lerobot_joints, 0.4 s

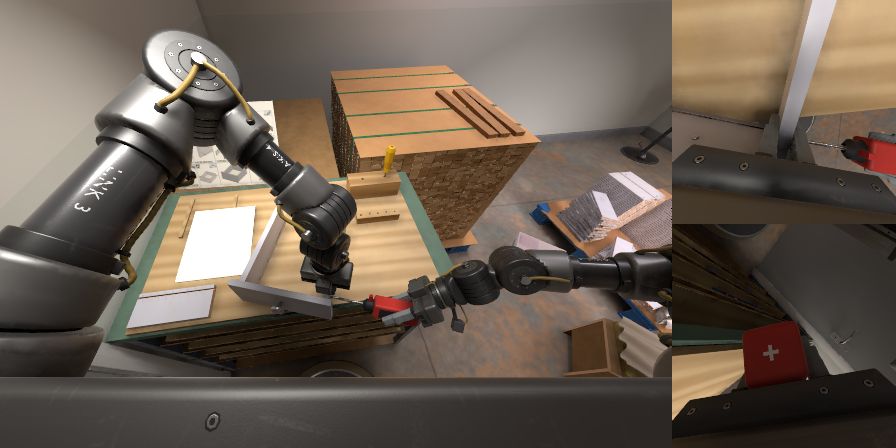R joints 61 58 -104 128 -24 3 -103, 295 -129 939, -14 81 -56, -87 18 47, 42. L joints 105 -8 -125 120 -51 -4 21, 349 19 955, -1 0 -100, -20 -98 0, 15. Torso joints 825. Base. Head 0 52. Camera 126 -1 1514, 61 0 -79, 0 -100 0
{"right_j1.pos": 61.4, "right_j2.pos": 57.9, "right_j3.pos": -104.2, "right_j4.pos": 128.3, "right_j5.pos": -24.1, "right_j6.pos": 3.4, "right_j7.pos": -103.1, "right_grip.pos": 38, "left_j1.pos": 104.9, "left_j2.pos": -8.2, "left_j3.pos": -124.6, "left_j4.pos": 120.0, "left_j5.pos": -50.8, "left_j6.pos": -3.8, "left_j7.pos": 20.7, "left_grip.pos": 13, "t1.pos": 825.2, "forward.pos": 0.0, "left.pos": 0.0, "turn_left.pos": 0.0, "pan.pos": 0.0, "tilt.pos": 52.1}

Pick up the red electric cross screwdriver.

{"right_j1.pos": 61.4, "right_j2.pos": 56.4, "right_j3.pos": -103.9, "right_j4.pos": 128.3, "right_j5.pos": -24.1, "right_j6.pos": 2.4, "right_j7.pos": -102.2, "right_grip.pos": 29, "left_j1.pos": 104.4, "left_j2.pos": -8.1, "left_j3.pos": -124.1, "left_j4.pos": 119.9, "left_j5.pos": -50.0, "left_j6.pos": -4.8, "left_j7.pos": 21.1, "left_grip.pos": 0, "t1.pos": 825.2, "forward.pos": 0.0, "left.pos": 0.0, "turn_left.pos": 0.0, "pan.pos": 0.0, "tilt.pos": 52.1}
